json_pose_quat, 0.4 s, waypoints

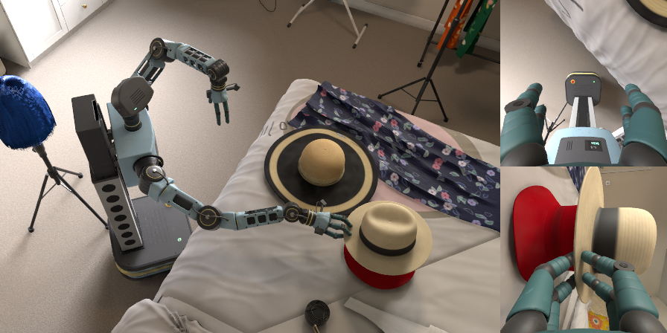R 716 -658 980, 83 -54 -15, 13 -8 99, 0, tips 18 -8 132, 19 4 128, -19 5 129, -19 -8 132. L 411 -2 1051, 0 0 -100, 0 -100 0, 112, tips 19 66 131, 19 -66 131, -19 -66 131, -19 66 131. Camera 71 -1253 2389, 22 56 -80, 95 -32 4
{"right": {"position": [0.716, -0.658, 0.980], "rotation": [0.573, 0.665, 0.362, 0.312], "gripper": 0.000, "thumb": [0.018, -0.008, 0.132], "index": [0.019, 0.004, 0.128], "middle": [-0.019, 0.005, 0.129], "ring": [-0.019, -0.008, 0.132]}, "left": {"position": [0.411, -0.002, 1.051], "rotation": [0.001, -1.000, 0.000, 0.002], "gripper": 0.112, "thumb": [0.019, 0.066, 0.131], "index": [0.019, -0.066, 0.131], "middle": [-0.019, -0.066, 0.131], "ring": [-0.019, 0.066, 0.131]}}

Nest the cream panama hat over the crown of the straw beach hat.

{"right": {"position": [0.695, -0.644, 0.979], "rotation": [0.566, 0.672, 0.366, 0.307], "thumb": [0.018, 0.018, 0.117], "index": [0.019, -0.033, 0.092], "middle": [-0.019, -0.032, 0.095], "ring": [-0.019, 0.028, 0.106]}, "left": {"position": [0.411, -0.001, 1.051], "rotation": [0.000, -1.000, 0.000, 0.001]}}
